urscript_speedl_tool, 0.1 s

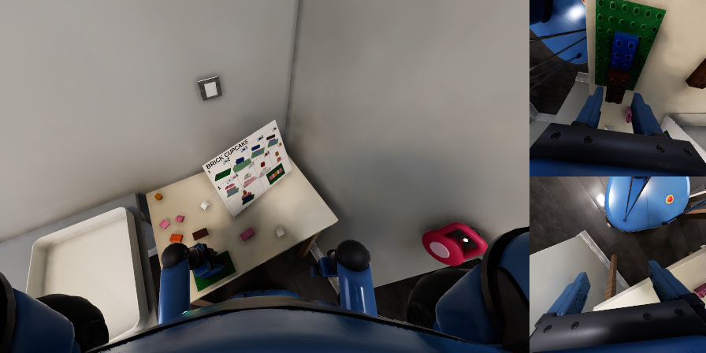R 213 735 126, 0 100 0, -100 0 -6, 94. L -189 814 181, 30 94 15, -46 0 89, 46. Base. Camera 904, 0 82 58, 100 0 0

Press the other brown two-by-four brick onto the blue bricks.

speedl(in_tool([0.000, 0.000, 0.000, 0.00, 0.00, 0.00]), a=5) # right
rq_move(0) # right
speedl(in_tool([0.035, 0.196, -0.036, 0.01, 0.39, 0.03]), a=5) # left
rq_move(131) # left
set_base([0.000, 0.000, 0.00])
